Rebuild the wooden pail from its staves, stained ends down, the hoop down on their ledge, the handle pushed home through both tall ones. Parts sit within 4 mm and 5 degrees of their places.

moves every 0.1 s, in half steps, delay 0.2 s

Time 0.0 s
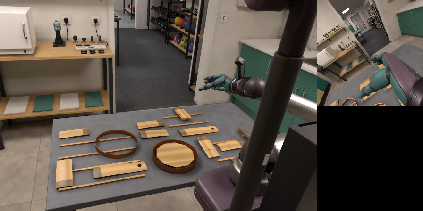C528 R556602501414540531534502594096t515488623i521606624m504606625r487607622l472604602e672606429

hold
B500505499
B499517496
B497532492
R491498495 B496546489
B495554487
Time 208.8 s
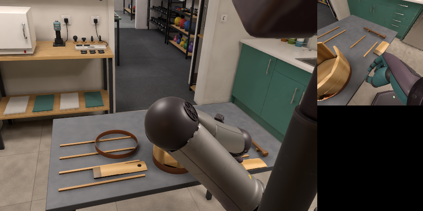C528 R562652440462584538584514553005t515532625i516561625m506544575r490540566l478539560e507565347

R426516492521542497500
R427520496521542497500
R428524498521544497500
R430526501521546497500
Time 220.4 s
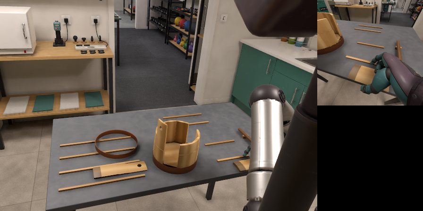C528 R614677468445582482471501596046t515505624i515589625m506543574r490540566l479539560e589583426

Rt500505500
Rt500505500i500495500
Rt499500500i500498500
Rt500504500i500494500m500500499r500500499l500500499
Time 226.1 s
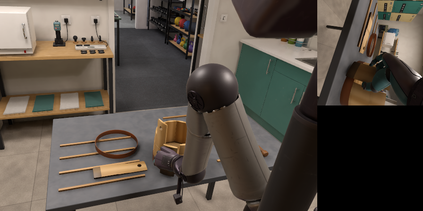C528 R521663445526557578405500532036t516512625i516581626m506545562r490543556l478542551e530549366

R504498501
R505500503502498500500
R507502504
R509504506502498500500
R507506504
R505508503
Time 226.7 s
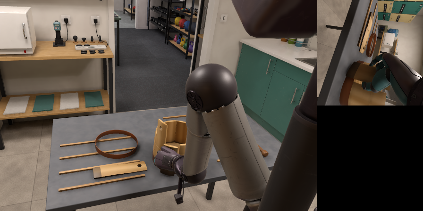C528 R521663445525557578405499531036t516512625i516581626m506545562r490543556l478542551e529549367

hold
hold
hold
hold
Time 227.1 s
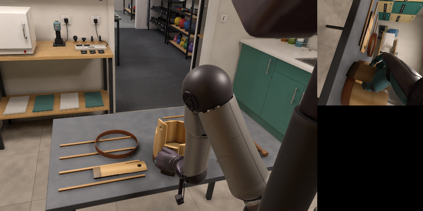C528 R522664446525557578405499531036t516512625i515581626m506545562r490543556l478542551e528550368

Rt500510499i500490499
Rt500508499i500492499
Rt500507499i500493499m500500501r500500501l500500501
Rt500506500i500494500m500499502r500499501l501500501
Ri500495500m500499503r500499502l501499502
Rt500505500r500499502l501499502
Ri500495500m500500502r500499502
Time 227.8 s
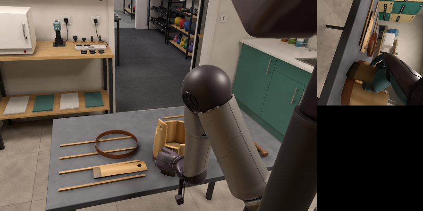C528 R522664446525557578405499531037t515511625i515581626m506544564r490542557l478541552e528550368

Rm500500502r500499502l500500502
Rt500502500i500498500m500500501r500500501l500500501
Rt500500501i501500500m500500499r500501499l500500499
Rt500498500i500502500
Rt500496500i500504500
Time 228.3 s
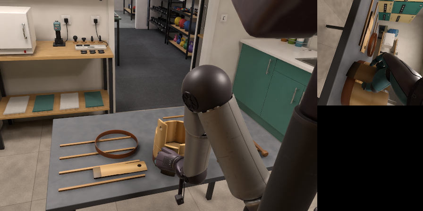C528 R522664446525557578405499531038t515510625i515582626m506544566r490542559l478541554e528550368

Rt500492500i500509500m500500502r500499501l500500501
Rt500494500m500499505r500498504l501498503
Ri500504500m500500506r500499505
Rm500500505r500499504l501498503
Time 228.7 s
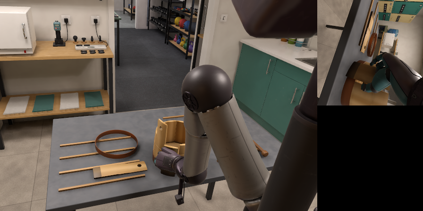C528 R522664446525557578405499531048t515504625i515590626m506544568r490541560l478540554e528550368

Rm500500504r500500504l500500502
Rr500500502l500500502
Rr500500502
Rl501500502
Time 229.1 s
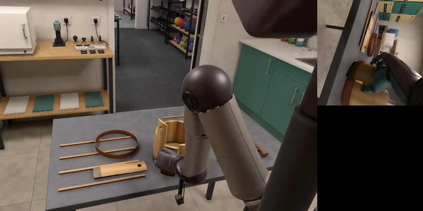C528 R522664446525557578405499531049t515503625i515591626m506544574r490540565l479539558e528550368

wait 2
R502480499l500501501
R504458499
R505442497
R505436497
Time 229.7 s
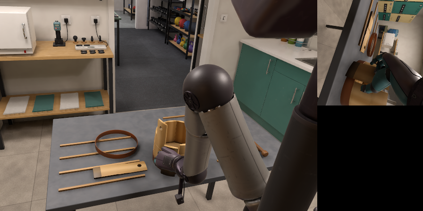C528 R522662446525557579405499531049t515503625i515591626m506544574r490540566l479539560e531548367

R502434499
R502434499
R502434500
R502436499500498500500t500504500i500496500
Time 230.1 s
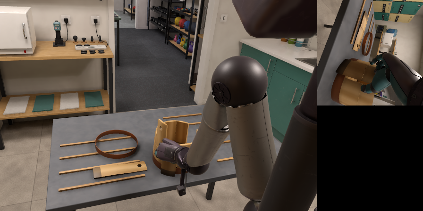C528 R522652446525557579405499531049t515503625i515591626m506544574r490540566l479539560e544541359

R502446499496490499500t500510500i500490500
R504458499493480496500i500490500
R506472500489472495500t500509500i501490500
R506482501487468493500t500508500i500489500
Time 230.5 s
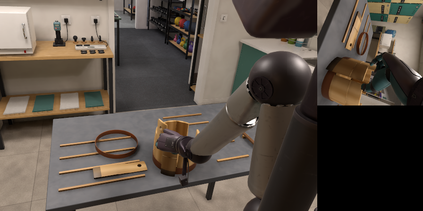C528 R522643446522558579404500526037t515511625i515582626m506544574r490540566l479539560e559537354

R506490501487466493500t500508500i500489500
R508492502487466493500t500509500i500494500
R508494500487466493500t500501499i500496499
R508494500486462490500t500503499
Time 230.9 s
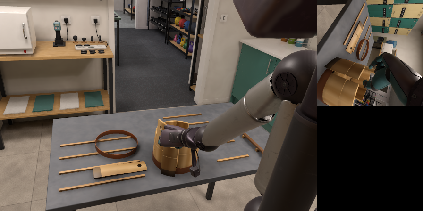C528 R521640446509563577400505508022t515520625i515570626m506544574r490540566l479539560e566536354

R508496500484460490500t500503499i500495499l500500499
R510496502482456489500m500500498r500500498l500500498
R510500502482456489500m500500497r500500497l500500497
R510500502480456489500t500500501i500501500m500500501r500500501l500500501
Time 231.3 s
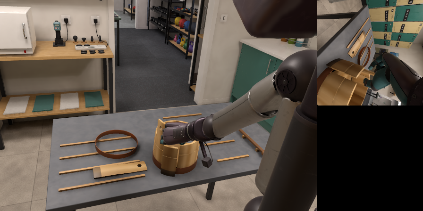C528 R522639446496568573402510485016t515524624i515566625m506544573r490540565l479539559e566536355

R510502502480456489500t500502500i500499500m500500501r500500501l501500500
R510502502482456489500t500501500i500501500m500500502r500500502l500500502
R509502504482456489500i500502501m500500501
R507502504482456489500
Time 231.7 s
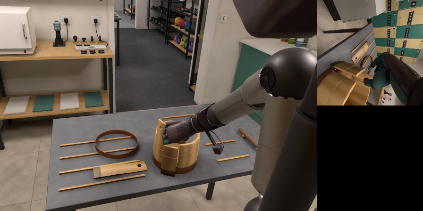C528 R522640447483576563409513460014t515525624i515566625m506543573r490540565l479539559e561537361

R507502504482456489500
R505502503482456489500
R505502503484456492500
R503502503484456492500
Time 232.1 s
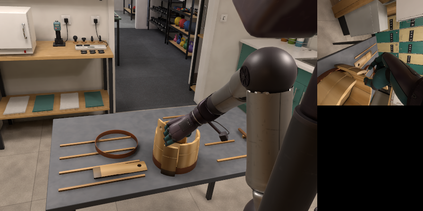C528 R523640447474583549423513438015t515525624i515568626m506543574r490540566l478539560e554540370

R505502503482456491500
R505502503482456489500
R505502505482456489500
R503504505484456492500
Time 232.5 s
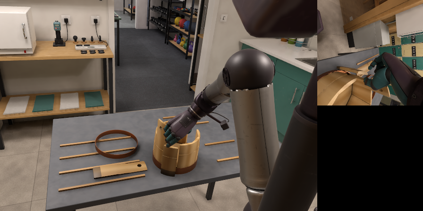C528 R523641447468588536439510421015t515525624i515568626m506543574r490540566l478539560e550543378

R503504505484458492500
R501514504485462492500
R501524502487466493500
R502536500491478496500
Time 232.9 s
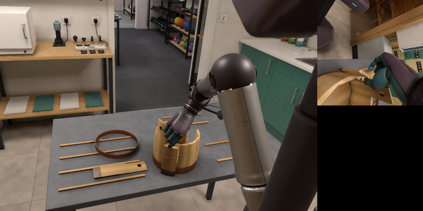C528 R523642448466593517463504407015t515525624i515568626m506543574r490540566l478539560e545550389

R502542500495488497500
R502532499
R502518499
R502506499
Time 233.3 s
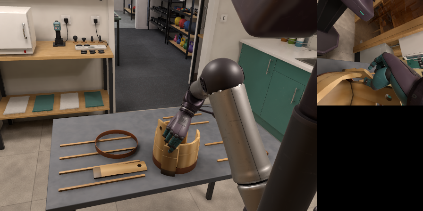C528 R523648448467594510473500404015t515525624i515568626m506543574r490540566l478539560e542555395

hold
hold
hold
Rt500504500i500494499
hold
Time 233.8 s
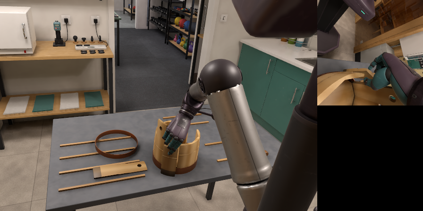C528 R523649448467594510473500404015t515525624i515568626m506543574r490540566l478539560e541555395

Ri500494500
Rt500503500i500496500
Rt499503500i500496500
Rt499503500i500495500
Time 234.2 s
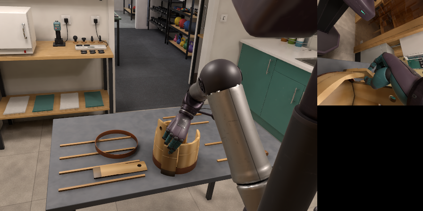C528 R523649448467594510473500404008t516529624i516562625m506543574r490540566l478539560e541555395

Rt500503500
Rt500504500i500495500
Rt500504500
Rt501503499i501496498l501500499
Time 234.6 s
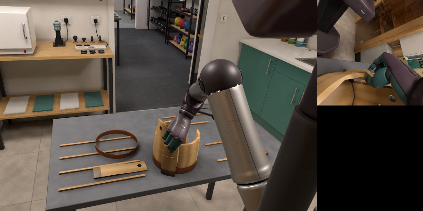C528 R523649448467594510473500404003t515533624i516558626m506543574r490540566l478539560e541555395

Rt501505498i501493497m500500497r500500497l501500497
hold
Rt500507498i501493498m500500497r500500497
Rm500500497r500500497l500500498
Rm500500497l500500498
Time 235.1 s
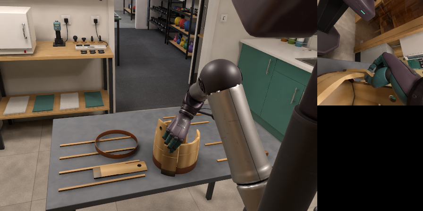C528 R523649448467594510473500404002t515533624i516556625m507543572r490540563l479539557e541555395

hold
Rm500500497r500501498l500501498
hold
R502496499
R502484499500502500500m500501498r500501499l500501499
R503472497502504500500
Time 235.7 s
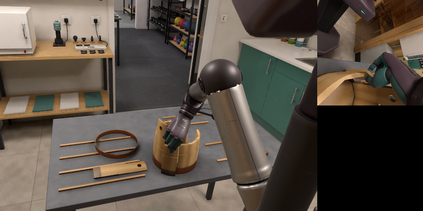C528 R523649448467594510473500404002t515533624i516556625m507544567r490541560l479540554e541555395

R501460496
R501456494502506500500
R501456496502506500500
R502458499502506500500
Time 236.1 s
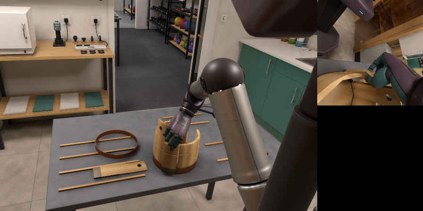C528 R523645447467594511471501404003t515533624i516556625m507545565r490542559l478541553e543553392

R507468506
R511478515
R511488515500502500500
hold
